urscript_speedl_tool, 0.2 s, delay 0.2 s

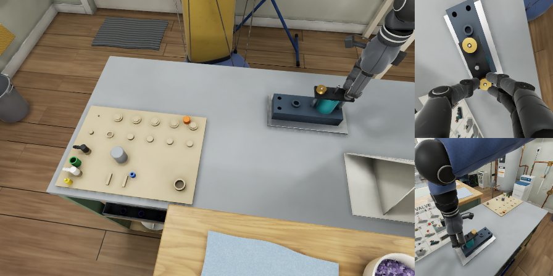R 407 557 463, 1 100 0, 53 0 85, 13, tips 0 -19 176, 15 13 177, -15 19 178. Base. Camera 704, -2 88 48, 100 2 0

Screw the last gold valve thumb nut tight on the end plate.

speedl(in_tool([0.004, 0.000, -0.001, 0.00, 0.01, 1.43]), a=5)
rq_move(255)
set_thumb([0.000, 0.000, 0.000])
set_index([0.000, 0.005, 0.001])
set_middle([0.000, -0.007, -0.004])
set_base([0.000, 0.000, 0.00])
